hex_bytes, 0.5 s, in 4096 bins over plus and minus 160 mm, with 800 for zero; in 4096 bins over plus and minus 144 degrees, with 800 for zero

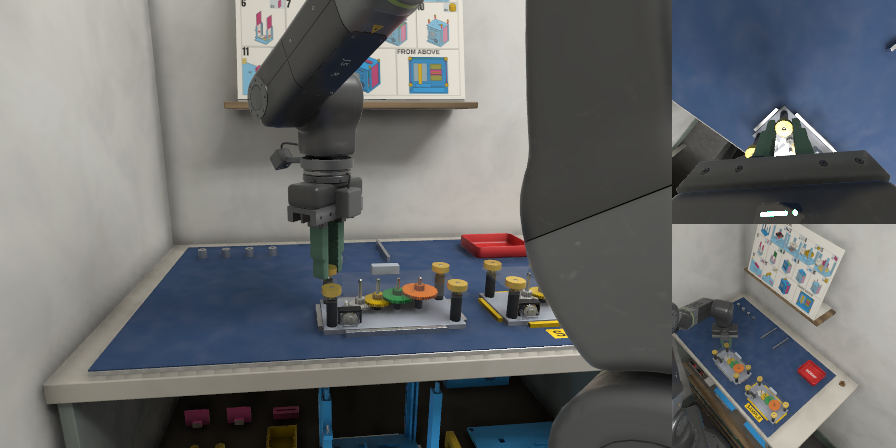R -12 203 549, 0 100 0, 57 0 82, 22. Base. Camera 1074, 0 25 97, 100 0 0

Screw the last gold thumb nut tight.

8057FC8077FE801669A94800800800
